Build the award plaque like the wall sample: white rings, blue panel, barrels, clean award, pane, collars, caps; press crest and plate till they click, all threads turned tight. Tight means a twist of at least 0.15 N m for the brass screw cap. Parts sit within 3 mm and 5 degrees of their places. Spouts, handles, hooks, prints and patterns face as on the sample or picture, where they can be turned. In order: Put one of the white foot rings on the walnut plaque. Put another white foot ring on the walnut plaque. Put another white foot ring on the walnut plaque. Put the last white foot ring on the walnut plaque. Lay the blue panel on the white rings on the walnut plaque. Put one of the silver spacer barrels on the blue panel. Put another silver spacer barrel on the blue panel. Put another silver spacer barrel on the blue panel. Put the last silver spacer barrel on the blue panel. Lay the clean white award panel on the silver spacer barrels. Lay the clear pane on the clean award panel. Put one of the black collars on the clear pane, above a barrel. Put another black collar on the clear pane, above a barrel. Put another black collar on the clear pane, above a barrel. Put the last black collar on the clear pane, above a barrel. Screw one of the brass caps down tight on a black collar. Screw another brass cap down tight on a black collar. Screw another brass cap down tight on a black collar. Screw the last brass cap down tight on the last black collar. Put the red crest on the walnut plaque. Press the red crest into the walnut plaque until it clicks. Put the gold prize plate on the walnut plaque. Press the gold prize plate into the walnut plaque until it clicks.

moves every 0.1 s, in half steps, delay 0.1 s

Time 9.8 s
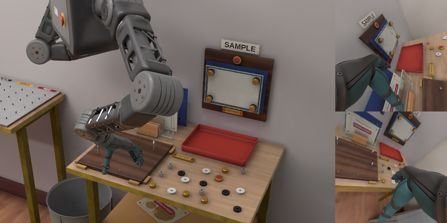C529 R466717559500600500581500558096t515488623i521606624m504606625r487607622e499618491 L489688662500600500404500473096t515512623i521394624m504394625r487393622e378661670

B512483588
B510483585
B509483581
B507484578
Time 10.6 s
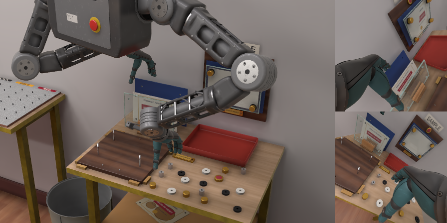C529 R500717572500600500547500588096t515488623i521606624m504606625r487607622e560618525 L476688675500600500426500433096t515512623i521394624m504394625r487393622e372661633

B502490551
B502491545
B500493538
B500494532
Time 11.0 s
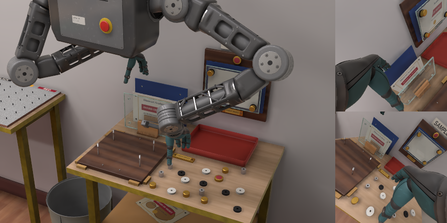C529 R509717578500600500534500594096t515488623i521606624m504606625r487607622e575618541 L470688677500600500436500423096t515512623i521394624m504394625r487393622e373661619

B500496524
B500497517
B500499509
hold
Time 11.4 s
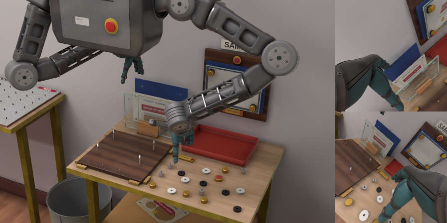C529 R512717581500600500527500596096t515488623i521606624m504606625r487607622e581618549 L466688677500600500442500418096t515512623i521394624m504394625r487393622e374661612

hold
hold
hold
hold
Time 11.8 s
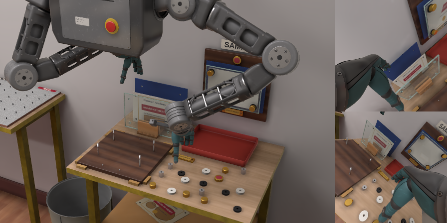C529 R512717581500600500526500597096t515488623i521606624m504606625r487607622e581618550 L465689677500600500443500418096t515512623i521394624m504394625r487393622e374661612

hold
Ri499500500m500493500r500499500
Ri497500500m500467494r500480501
Ri495500500m501445473r501448487
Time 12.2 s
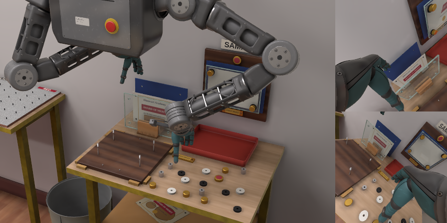C529 R512717581500600500526500597096t515488623i520606624m504601625r487605622e581618550 L465688677500600500443500418096t515512623i521394624m504394625r487393622e374661612

Ri495500500m502450457r502438457
Rm502474462r502460448
Rr502488462
Rm500498493r501499487
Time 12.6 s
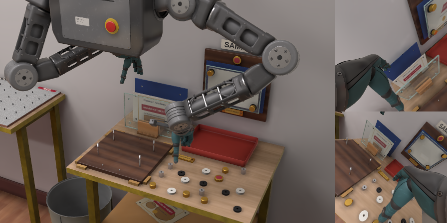C529 R512717581500600500526500597072t515488623i515605624m506544582r489540575e581618550 L465688677500600500443500418096t515512623i521394624m504394625r487393622e374661612

Rm500499494r500500495
hold
hold
R509500506500506500500t500510501i500484501
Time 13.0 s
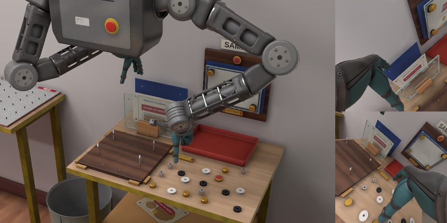C529 R512717581500600500526500597072t515488623i515605624m506543574r490540567e581618550 L465688677500600500443500418096t515512623i521394624m504394625r487393622e374661612

R520502510500512500500t500512501i500483498
R524510512500520500500t500513501i500486495
R521520511500524500500t500510496i501487483
R514532509500526500500t500511490i501488486
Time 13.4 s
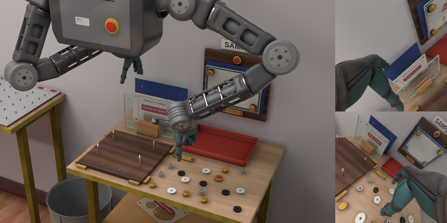C529 R516718583500600500535500594048t515501624i515586620m506543574r490540566e581618550 L466688677500600500443500418096t515512623i521394624m504394625r487393622e374661612

R512538506500528500500t501512483i501491490
R508546504500530500500t501510486i501497497
R505550504500530500500t499503497i500498499
R504552502500530500500t499510498i501490497m500500498r500500498
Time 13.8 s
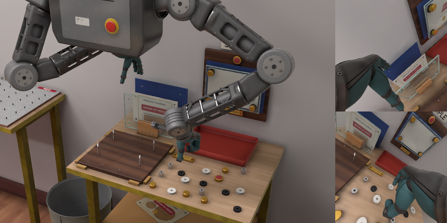C529 R518727584500600500553500585028t516516608i517574607m506543574r490540566e578624550 L465688677500600500443500418096t515512623i521394624m504394625r487393622e374661612

R504550502500528500500t500503498i500499500m500501500r500500499
R503552500498530501500t501507497i501494499m500500499r500500498
R504554502498530501500t501498499i499505502m500500501r500500501
R504550502500528500500
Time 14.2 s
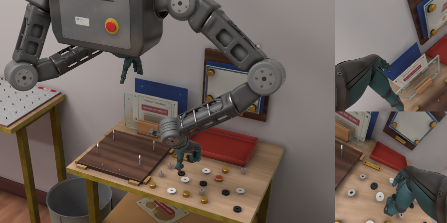C529 R519737585499600500569501572019t516522607i517569606m506543573r490540565e573633551 L465688677500600500443500418096t515512623i521394624m504394625r487393622e374661612

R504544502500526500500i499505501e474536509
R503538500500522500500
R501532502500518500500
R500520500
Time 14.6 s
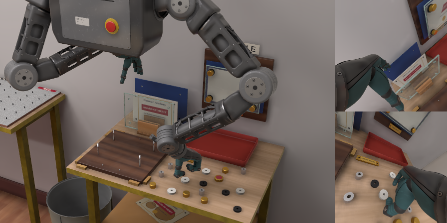C529 R519746585499600500581500559024t517519607i516574608m506543574r490540566e568640552 L465688677500600500443500418096t515512623i521394624m504394625r487393622e374661612

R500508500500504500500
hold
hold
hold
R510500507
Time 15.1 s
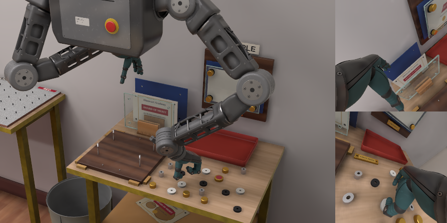C529 R519748585499600500582500557024t517519607i516574608m506543574r490540566e566642552 L465688677500600500443500418096t515512623i521394624m504394625r487393622e374661612

R525500516
R547498532
R563498543
R573500550498500501500
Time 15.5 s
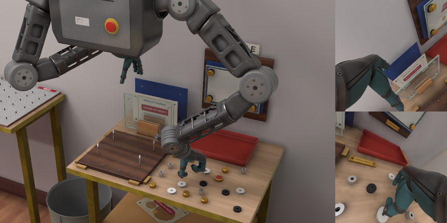C529 R525748589499600500582500557024t517519607i516574608m506543574r490540566e568640553 L465689677500600500443500418096t515512623i521394624m504394625r487393622e374661612

R573500550
R556500537
R537500525
hold
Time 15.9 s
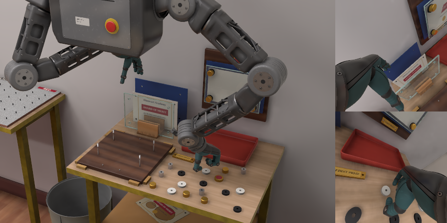C529 R538748598499600499582501557024t517519607i516574608m506543574r490540566e574635555 L466688677500600500443500418096t515512623i521394624m504394625r487393622e374661612

R506500505
hold
hold
R500512503
R498524507500500497500e491520512
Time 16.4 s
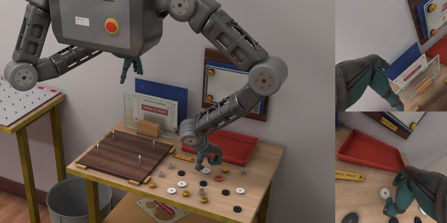C529 R540748599499600499582501557024t517519607i516574608m506543574r490540566e575634556 L465689677500600500443500418096t515512623i521394624m504394625r487393622e374661612

R496532508
R496532505t500506500i500495500
R500526503
R500518500i500495500
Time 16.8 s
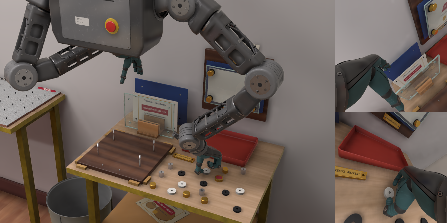C529 R539753600500600500582500557023t517520607i516573608m506543574r490540566e572638558 L465688677500600500443500418096t515512623i521394624m504394625r487393622e374661612

R500510500i501495500
Ri500495500
Rt501502500
Rt500499500i500499500
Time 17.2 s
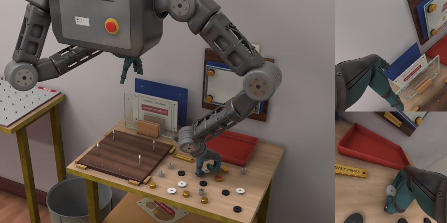C529 R539755600500600500582500557015t517525606i517567607m506543574r490540566e572639558 L466688677500600500443500418096t515512623i521394624m504394625r487393622e374661612

Rt500502499i500498499m500500499r500500498
R497500500t500504498i500496498m500500497r500500497
R497490500i501496499
R486478508500496500500t501505499i501494499m500500497r500500497
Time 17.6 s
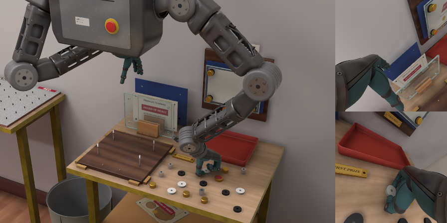C529 R539755600500600500582500557014t517526606i517566607m506543573r490540564e572640558 L465689677500600500443500418096t515512623i521394624m504394625r487393622e374661612

R469464519500490500500t500505499i501493498m500500497r500500497
R443452531500482500500m500500497
R426440541500478500500m500500497r500501497
R415434547500476500500e497510512
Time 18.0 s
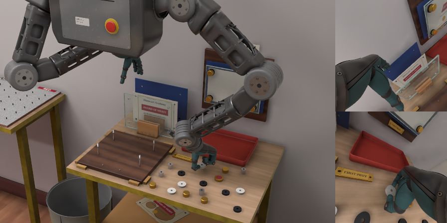C529 R533749603500600500579500562013t517526606i517566608m506543569r490540561e572639558 L465688677500600500443500418096t515512623i521394624m504394625r487393622e374661612

R412434547500476500500m500500497r500501497e493518518
R409442549500474500500
R403456551500474500500i501493497m500500497r500501498
R398470555501474502500
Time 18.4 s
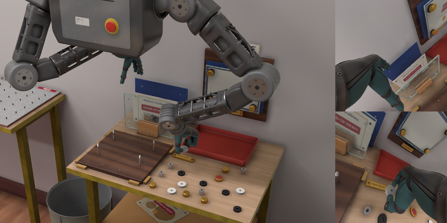C529 R516736613500600499567500574013t517527607i517566608m506543565r490541557e571642560 L465689677500600500443500418096t515512623i521394624m504394625r487393622e374661612

R395486557501474502500e451558538
R395496557500474500500m500502499r500501499e445560547
R395500557500476500500e439558552
R393500557498476501500e436552551
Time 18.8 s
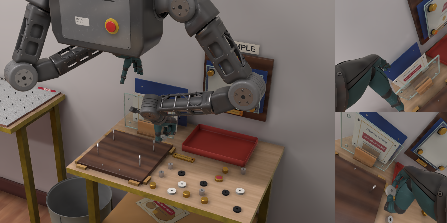C529 R496732624500600500553500585013t517527607i517566608m506544563r490543556e561653567 L466688677500600500443500418096t515512623i521394624m504394625r487393622e374661612

R395502557498476501500e434548553
R395502557500476500500e431544555
R395500557501474502500e431538555
R395500557501474502500e430532556
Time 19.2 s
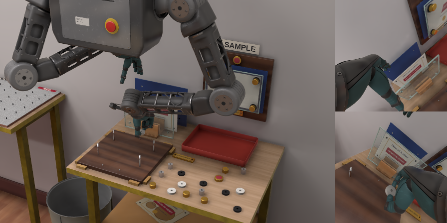C529 R474732635500600499538501593014t517527607i517566608m506545563r490543556e547663578 L465689677500600500443500418096t515512623i521394624m504394625r487393622e374661612

R398500558498476501500e428526557
R411500548500480500500e436518551
R436500534500484500500
R465500520
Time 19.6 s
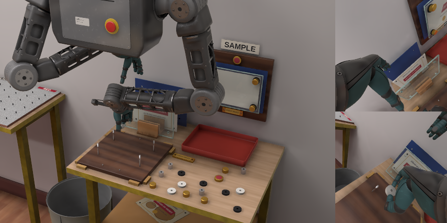C529 R454732646500600499522501598014t517527607i517566608m506545563r490543556e533669589 L465688677500600500443500418096t515512623i521394624m504394625r487393622e374661612

R486500508
hold
hold
hold
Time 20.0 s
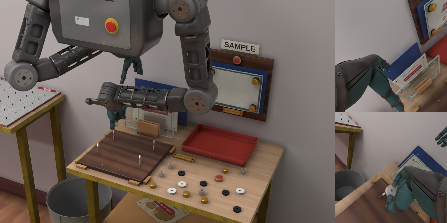C529 R449732648501600499518500598014t517527607i517566608m506545563r490543556e529669591 L465688677500600500443500418096t515512623i521394624m504394625r487393622e374661612

R497510500501498502500
R493522500503498500500
R493524500
R496520501502500499500
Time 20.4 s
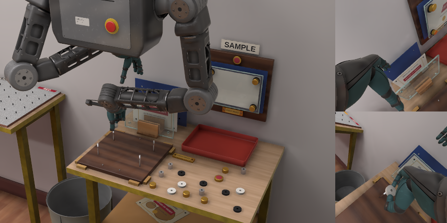C529 R449734648500600500517500598014t517527607i517566608m506545563r490543556e529669591 L465688677500600500443500418096t515512623i521394624m504394625r487393622e374661612

R498518501
R500520500501500502500
R500530500502500509500
R502542499503500513500
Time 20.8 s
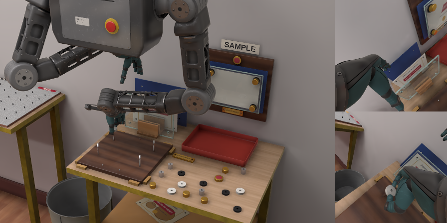C529 R448738649500600501517499598014t517527607i517566608m506545563r490543556e527670591 L465688677500600500443500418096t515512623i521394624m504394625r487393622e374661612

R504552499503500518500e513498500
R502550499503500518500e511498501
R504540499503500513500e507498502
R502524499
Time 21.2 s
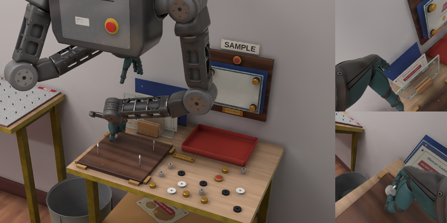C529 R448748649490599503517499598014t517527607i517566608m506545563r490543556e529669591 L465688677500600500443500418096t515512623i521394624m504394625r487393622e374661612

R502510499
hold
hold
hold
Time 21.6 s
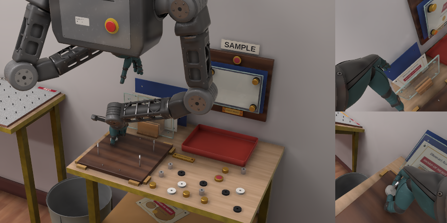C529 R448751649487599504518499598014t517527606i517566608m506545563r490543556e529669591 L465689677500600500443500418096t515512623i521394624m504394625r487393622e374660612

Rt500502499i501496498
Rt500500499i500499500
Rt500498500i500502500
Rt499495500i499504500
Rt499493501i499506499m500499503r500499502
Rt499494501m500499506r500498506
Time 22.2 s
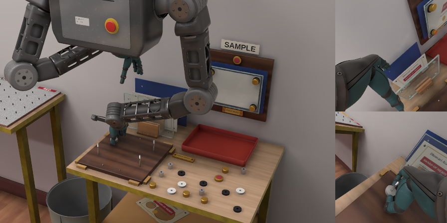C529 R448751649487599503518499598017t517524606i517568608m506545563r490543556e529669591 L465688677500600500443500418096t515512623i521394624m504394625r487393622e374660612

Rt499496500i500503500m500500506r500497507
Rm500500506r500498506
Rm500499505r500500504
Rt501499500m500499504r500500503
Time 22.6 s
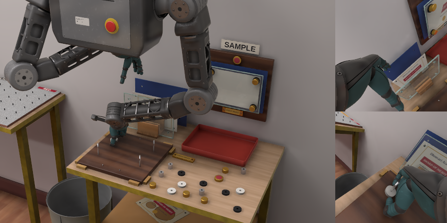C529 R448751649487599503518499598025t516519606i517573607m506545570r490540563e529669591 L465688677500600500443500418096t515512623i521394624m504394625r487393622e374660612

R500496500t501500500
R500486500
R500466500t500502500m500500501
R502444499
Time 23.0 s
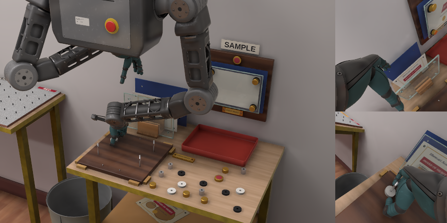C529 R448750649487599503518499598025t517519606i517573607m506544573r490540566e530669591 L465689677500600500443500418096t515512623i521394624m504394625r487393622e374660612

R520436487500502500500t499500500i499501500
R553448467499508498500e557486469
R583468447498512497500i500501500e573478457
R595484437499514496500e577472449
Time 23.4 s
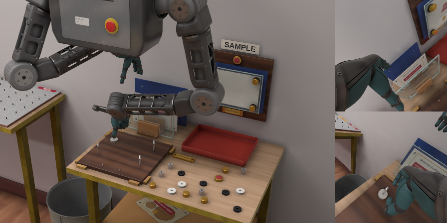C529 R452739646487599503520499598024t516520606i516574607m506544574r490540566e536668587 L465688677500600500443500418096t515512623i521394624m504394625r487393622e374660612

R597492433500514497500e575466443
R599496435499514498500e572460443
R599496435498514497500e569454445
R600498436498514497500e565448450
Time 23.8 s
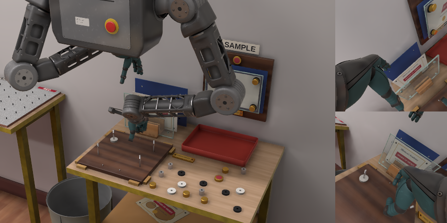C529 R472736633489599504529500596025t516519606i517574607m506544574r490540566e552661576 L465689677500600500443500418096t515512623i521394624m504394625r487393622e374661612

R599498435498514497500e562444453
R599500435498514497500e559442455
R599500435500514497500e554438456
R599500435500516497500e551436461
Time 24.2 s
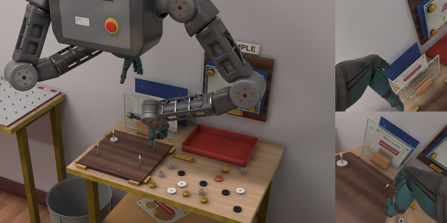C529 R492735620492600503538500592025t516519606i517574607m506544574r490540566e565650567 L465689677500600500443500418096t515512623i521394624m504394625r487393622e374661612

R599500435498516497500
R597502436498514497500
R599502435498514497500
R599502435498514497500
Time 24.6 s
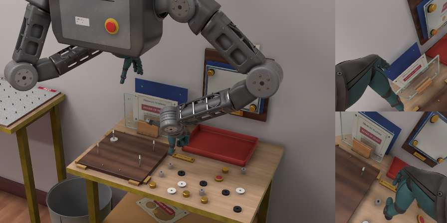C529 R512736608494600503548500588025t516519606i517574607m506544574r490540566e575637559 L465688677500600500443500418096t515512623i521394624m504394625r487393622e374661612

R599504435498514497500
R597510436498514497500
R599518435499514498500
R598526438499514498500e516464498
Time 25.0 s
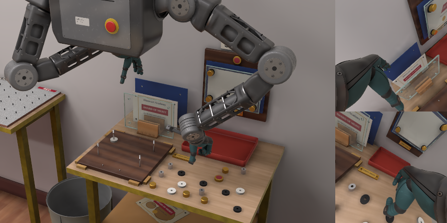C529 R532737594496600502556501583025t516519606i517574607m506544574r490540566e581624554 L465688677500600500443500418096t515512623i521394624m504394625r487393622e374661612

R595532437498514497500
R595534440498516497500
R593534437496514498500
R594532438498514497500
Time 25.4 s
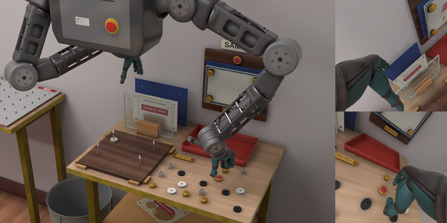C529 R551743582497600501564501577025t516519606i517574607m506544574r490540566e583618554 L465688677500600500443500418096t515512623i521394624m504394625r487393622e374661612

R578528448498512497500
R556520462499510498500
R531512479
R516506491
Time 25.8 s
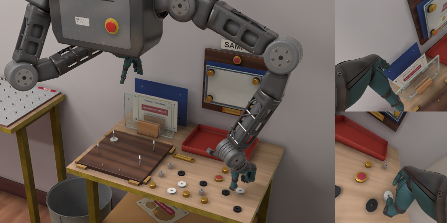C529 R567748572499600500570501571025t516519606i517574607m506544574r490540566e583617553 L465688677500600500443500418096t515512623i521394624m504394625r487393622e374661612

hold
hold
hold
R494510502
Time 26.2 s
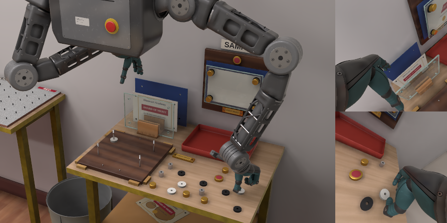C529 R569749570499600500571501571025t516519606i517574607m506544574r490540566e583617553 L465688677500600500443500418096t515512623i521394624m504394625r487393622e374661612

R491520504499502498500
R488528504
R492528503t500504500i500495500
R497522500
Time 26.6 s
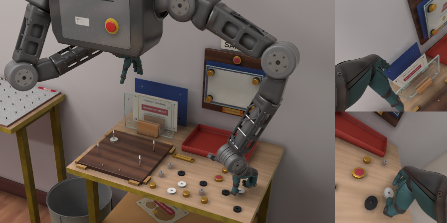C529 R567753571499600500571501570024t516519606i517574607m506544574r490540566e582620553 L465688677500600500443500418096t515512623i521394624m504394625r487393622e374661612

R500516500t501504500i501495500
Ri501495500
R500504500t501502500
Rt500503500i500496501
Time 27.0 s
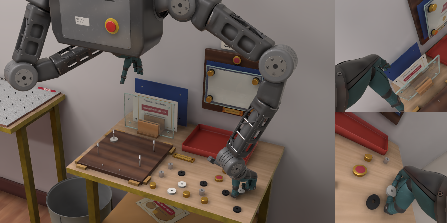C529 R567755571500600500571501570016t517524606i518567607m506544574r490540566e580623553 L466688677500600500443500418096t515512623i521394624m504394625r487393622e374661612

Rt500503500i500496501
Rt500501500i500499500
R496500498t500502499i500498499m500500498r500501498
R494492499t501505498i501495498m500500497r500500497
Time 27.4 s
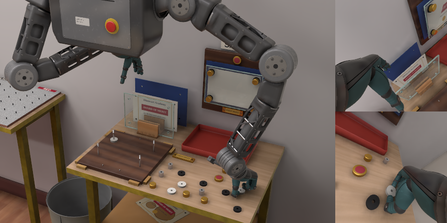C529 R567755571500600500571500570015t517525606i518566607m506544574r490540566e580623553 L466689677500600500443500418096t515512623i521394624m504394625r487393622e374661612

R485482504500498500500t500504498m500500497r500500497
R470472513500494500500t500505498i501493498m500500497r500500497
R444464523500492500500m500500497r500500497
R423458531500490500500m500500497r500500497
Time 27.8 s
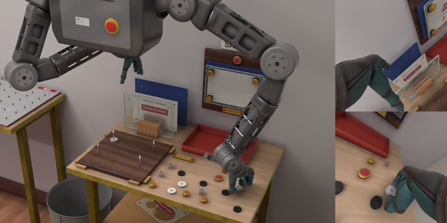C529 R563751573500600499570501572013t517526606i518566607m506544570r490540562e581621553 L466688677500600500443500418096t515512623i521394624m504394625r487393622e374661612

R411452538500488500500t500505498m500500497r500501497e505494504
R409450539500486500500
R408448540501486502500m500500497r500501498
R407450536501486502500
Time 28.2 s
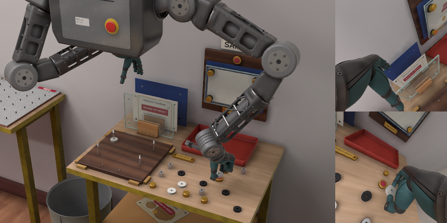C529 R546742580500600499563501577013t517526607i517566608m506544567r490541558e582620553 L465688677500600500443500418096t515512623i521394624m504394625r487393622e374661612

R405456537500486500500m500500497r500501498
R402464540500486500500
R398474541500486500500
R396486542501486502500m500501499r500501499e469560511
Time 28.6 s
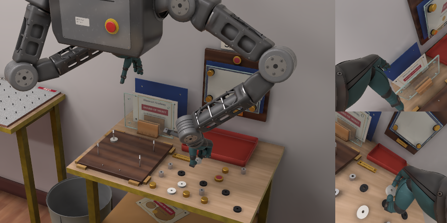C529 R526733587500600499556501583013t517526607i517566608m506544563r490542556e580624553 L465688677500600500443500418096t515512623i521394624m504394625r487393622e374661612

R396496542501486502500e462568516
R396500545501486502500e456572518
R396500542500486500500e449572516
R396500542500486500500e445570520
